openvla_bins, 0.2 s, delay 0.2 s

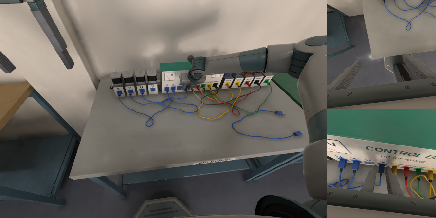R 144 -135 826, -5 18 98, 99 -8 7, 27. L -302 -108 316, 0 66 75, 99 -9 8, 128. Base. Camera 590, 0 -66 -75

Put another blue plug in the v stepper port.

155 138 110 127 147 150 53 128 128 128 128 128 128 255 128 128 128
